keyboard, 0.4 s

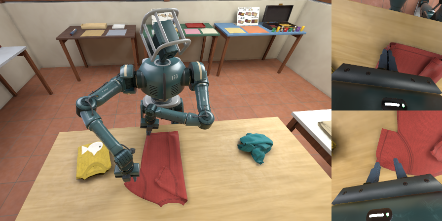R -177 798 317, -2 100 -2, 100 2 7, 38. L -109 804 615, -15 99 -2, 99 15 7, 2. Base. Camera 842, 0 70 72, 100 -1 0

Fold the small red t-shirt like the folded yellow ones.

R> a2 f6 l1 L> x2
